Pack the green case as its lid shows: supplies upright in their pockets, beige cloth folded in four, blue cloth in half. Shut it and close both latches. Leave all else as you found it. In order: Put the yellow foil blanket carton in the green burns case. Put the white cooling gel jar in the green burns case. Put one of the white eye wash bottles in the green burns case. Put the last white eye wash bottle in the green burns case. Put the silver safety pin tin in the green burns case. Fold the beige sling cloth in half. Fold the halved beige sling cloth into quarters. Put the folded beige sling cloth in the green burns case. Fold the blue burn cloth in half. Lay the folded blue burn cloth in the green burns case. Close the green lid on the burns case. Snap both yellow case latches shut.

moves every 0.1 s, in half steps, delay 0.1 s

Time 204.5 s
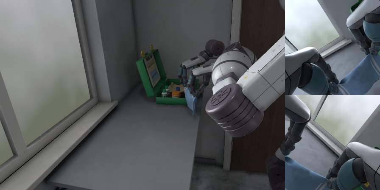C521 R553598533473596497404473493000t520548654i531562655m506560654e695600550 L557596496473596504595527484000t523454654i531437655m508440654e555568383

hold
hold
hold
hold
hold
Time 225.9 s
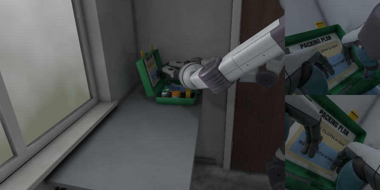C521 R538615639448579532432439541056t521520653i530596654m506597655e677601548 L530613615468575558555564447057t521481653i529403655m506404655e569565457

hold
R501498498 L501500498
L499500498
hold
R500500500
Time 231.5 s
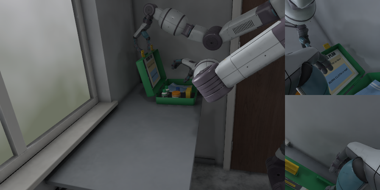C521 R500558618523597492409525532036t521530653i529586654m506587654e606545577 L555598593456571555544570444096t521500653i529384655m506384655e558565436

L494524600497518497500e538504570
L495528594497518495500
L499532583497514495500
L498536570497512497500
L502542557497510497500e534492556
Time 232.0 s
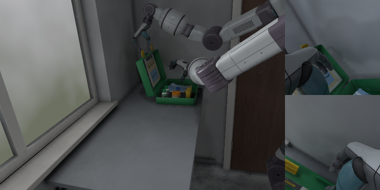C521 R500557619523597492409524532036t521530653i529586654m506587654e606545577 L554605617466574558538567436096t521500653i529384655m506384655e566563456

L502542544499506498500e533494549
L502538536498504499500e536498542
L502532530498504499500
L503520518
hold
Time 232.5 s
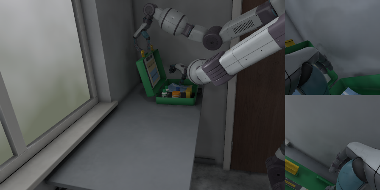C521 R500557619523597492409524532036t521530653i529586654m506587654e606545577 L555615630471576558535565432096t521500653i529384655m506384655e576561469

hold
L499500498
hold
hold
hold
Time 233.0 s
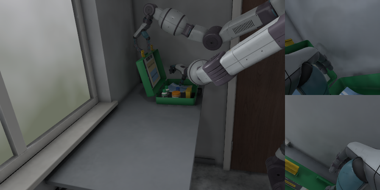C521 R500557618523597492409524532036t521530653i529586654m506587654e606545577 L555616630471576558535565432096t521500653i529384655m506384655e577562469

L501500502
hold
L500500500
hold
hold
L500504500
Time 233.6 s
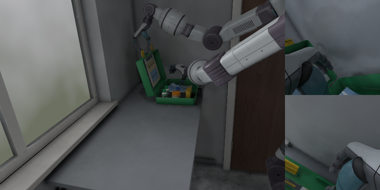C521 R500557618523597492409524532036t521530653i529586654m506587654e606545577 L555616630471576558535565432096t521500653i529384655m506384655e577562469

L500508500
L500510500
L502510501
L502510501
L500508500
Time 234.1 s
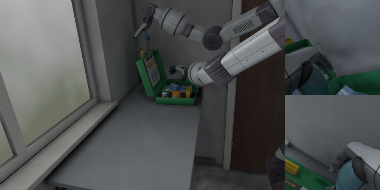C521 R500557619523597492409524532036t521530653i529586654m506587654e606545577 L555618630470576558535565432096t521500653i529384655m506384655e578563470

L500508500
L500506500
L500506500
hold
L500504500
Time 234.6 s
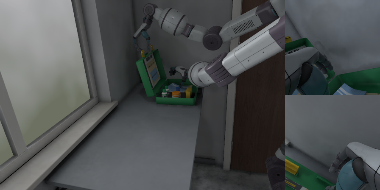C521 R500557618523597492409524532036t521530653i529586654m506587654e606545577 L555620630470576558535565432096t521500653i529384655m506384655e579564470

hold
L500504500
hold
L500504500
hold
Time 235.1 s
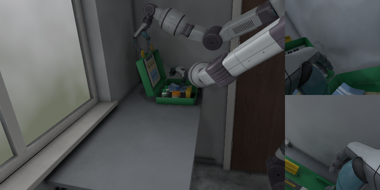C521 R500557619523597492409524532036t521530653i529586654m506587654e606545577 L555620630471576558535565432096t521500653i529384655m506384655e580564470

L500504500
hold
L501504498
hold
L498504499
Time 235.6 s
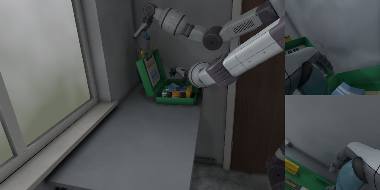C521 R500557619523597492409524532036t521530653i529586654m506587654e606545577 L555621630470576558535565432095t521500653i529384655m506384655e581564470

L500500500
hold
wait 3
Lt500501499
L498500499
L501500498
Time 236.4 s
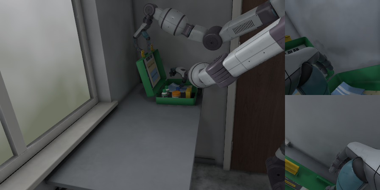C521 R500557618523597492409524532036t521530653i529586654m506587654e606545577 L555621630471576558535565432095t521500653i529384655m506384655e581564470

L503502497
L506502493
L509500490t500500501
L511500491
L511500491
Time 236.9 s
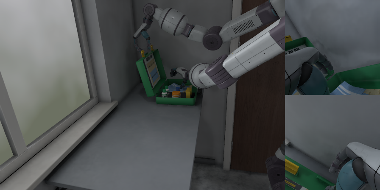C521 R500557619523597492409524532036t521530653i529586654m506587654e606545577 L557621628470576558535565432095t521500653i529384655m506384655e580565469

L510500493t500501500
L506500493
L503500497t500502500
hold
hold
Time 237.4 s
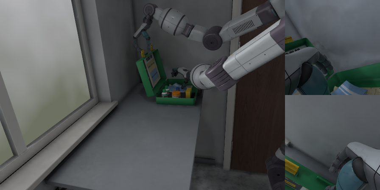C521 R500557618523597492409524532036t521530653i529586654m506587654e606545577 L558621626470576558535565432095t521500654i529384655m506384655e579567466

Lt501502499
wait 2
Rt500497500i500503500m500502500 L499476496
Rt500495500i500505500m500505500 L500452487e464482481
Rt500495500 L496434463502496501500t500499500e446484455
R502498499 L494430436504492501500e441494433
R521494498501502504500 L496440413504488501500e448508416
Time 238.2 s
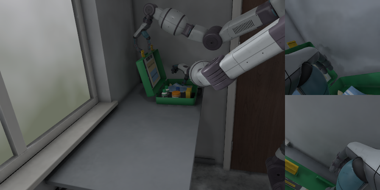C521 R500557619523597492408524532044t521526653i530591654m506591654e606544577 L558612623469576558535565433097t522501653i529384655m506384655e572564461

R546478499504504509500 L499448404505486504500e461514413
R575468501506506514500 L505460399505484506500e475524414
R594464500508508517500 L510468396505482506500e485530416
R604466499507510519500 L510476395505480504500e493530419
R606472500507512519500 L509478392505478504500e498530422
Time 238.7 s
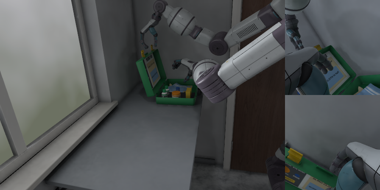C521 R514551618512599496408513537046t521525653i530591654m506592654e619556580 L558599597460572556542569441096t522501653i529384655m506384655e562569438

R604500501506514514500 L509482392503478505500e505530424
R598536502504514509500 L513492391503478505500e511532426
R584562506501516504500 L515498392503478505500e517532428
R571580508500516500500 L519504391503478505500e521532429
R564590508501516498500 L519508391501478504500e524532432
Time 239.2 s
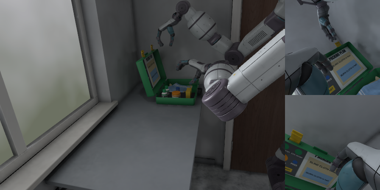C521 R539554619498600501413498549046t521525653i530591654m506592654e644574580 L560595567448569551550573453096t522501653i529384655m506384655e563577417

R562590508500516500500 L519508393501478504500e528530433
R565588507500516500500 L518508395503478505500e529526436
R565588507502516501500 L519508401503480505500e528522441
R560592507502516501500 L517508420501482504500e522518454
R553596505501516498500 L510504445501486504500
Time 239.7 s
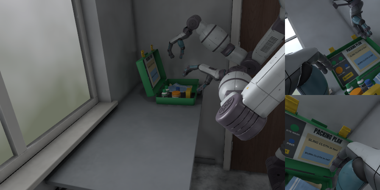C521 R555575621497600501420497560046t521525653i530591654m506592654e666588570 L564596541438566543555575463096t522501653i529384655m506384655e569583398

R541600504501516498500 L504502472
R529604502502514501500
R515608498502512501500
R506606495500510500500
R499600496500508500500
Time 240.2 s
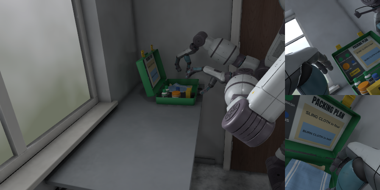C521 R566605621497600502430496571046t521525653i530591654m506592654e681597557 L566597531434564539556576468096t522501653i529384655m506384655e571585394

R499590496502506499500
R499570498
R499552498
R500528500
R500510500
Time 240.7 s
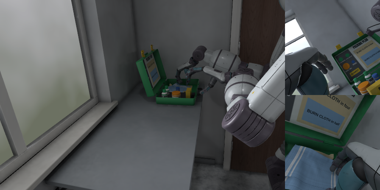C521 R566626621498600503433497574046t521525653i530591654m506592654e683601548 L566597531434564539556576468096t522501653i529384655m506384655e571585394

hold
hold
hold
R501502502
R504504507
R505504510
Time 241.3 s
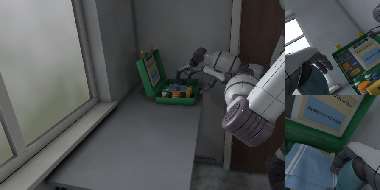C521 R567628621498600503433496574046t521525653i530591654m506592654e684601548 L566597531434564539556576468096t522501653i529384655m506384655e571585394

R505506510
R504506509
R504506507
R504504507
R506506508
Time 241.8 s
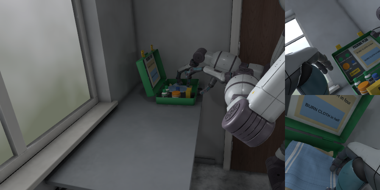C521 R568629623498600503433496574046t521525653i530591654m506592654e684601549 L566597531434564539556576468096t522501653i529384655m506384655e571585394

R503504505
R501504502
R500504500
R500504500
R500504500
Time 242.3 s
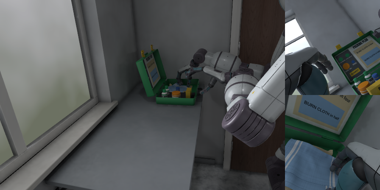C521 R568630624498600503433496574046t521525653i530591654m506592654e685601549 L566597531434564539556576468096t522501653i529384655m506384655e571585394

R500504500
hold
R500502500
R500504500
hold
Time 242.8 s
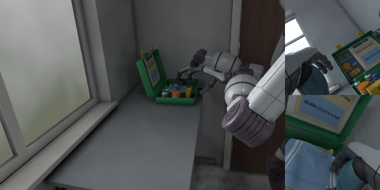C521 R568631624498600503433496574046t521525653i530591654m506592654e685601549 L566597531434564539556576468096t522501653i529384655m506384655e571585394

R500504500
hold
R500504500
hold
R500504500
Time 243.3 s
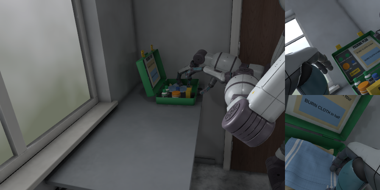C521 R568632624498600503433496574046t521525653i530591654m506592654e685601549 L566597531434564539556576468096t522501653i529384655m506384655e571585394

R500504500
hold
R500500500
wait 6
R502502499501500502500t500504500i500498500m500497500
R504502495t500508500i500494500m500493500
R504502495501500502500t500511500i500491500m500490500
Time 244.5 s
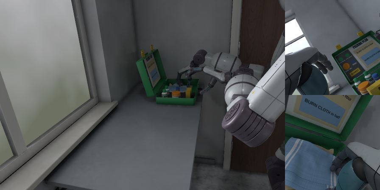C521 R568632624498600503433496574046t521525653i530591654m506591654e685601548 L566597531434564539556576468096t522501653i529384655m506384655e571585394

R504504495t500501500i501500500m499500500
R505504497t501513497i500493498m500496498
R503504497502500501500t501500500i500499500m500498500
R503502497t500502501i500498501
R504500495t500500501i500499501m500497501
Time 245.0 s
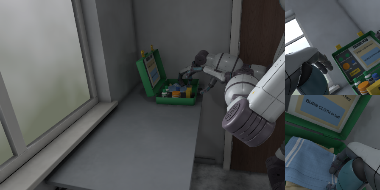C521 R570632623497600504433495574027t521536652i530583653m506584653e687602547 L566597531434564539556576468096t522501653i529384655m506384655e571585394

R503502497i500497500
Rt501509498i500492498m500495499
Rt502520494i500486496m500492497
hold
Rt501508498i500495499m500496499
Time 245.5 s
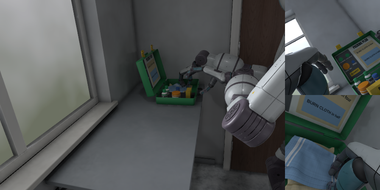C521 R570632622496600504433494574010t522546651i530574653m506577653e688602546 L566597531434564539556576468096t522501653i529384655m506384655e571585394

Rt500497502i500501501m500500501
Rt499493503i500503502
Rt499493502m500501501
R502500501t499494502i500502501m500500501
Rt500496502i500502501
